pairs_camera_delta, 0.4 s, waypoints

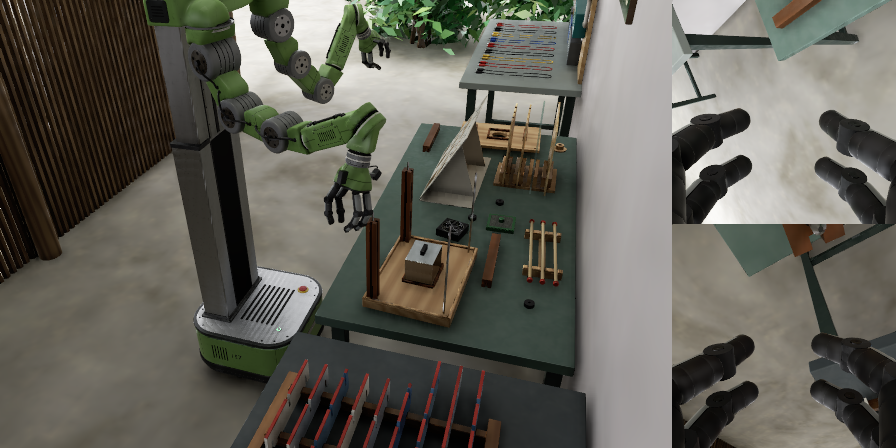R 21 -4 1457, -20 93 31, 70 36 -62, 38, tips 18 -27 146, 18 26 146, -18 27 146, -18 -27 146. L 179 -670 2409, 45 47 76, -58 80 -15, 46, tips 19 31 147, 18 -31 147, -18 -31 147, -18 31 147. Base. Camera 1085, -4 -84 -54

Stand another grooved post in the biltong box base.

R: position x=+70 y=-50 z=+25 rotation rx=+11.8 ry=+27.6 rz=-1.7 grip=+1 thumb thumb_x=+0 thumb_y=+0 thumb_z=+0 index index_x=+0 index_y=+1 index_z=+0 middle middle_x=+0 middle_y=-1 middle_z=+0 ring ring_x=+0 ring_y=+0 ring_z=+0 | L: position x=+0 y=+0 z=+0 rotation rx=+0.0 ry=+0.0 rz=-0.1 grip=+1 thumb thumb_x=+0 thumb_y=+0 thumb_z=+0 index index_x=+0 index_y=-1 index_z=+0 middle middle_x=+0 middle_y=+0 middle_z=+0 ring ring_x=+0 ring_y=+0 ring_z=+0 | base forward=+0 left=+0 turn_left=+0.0
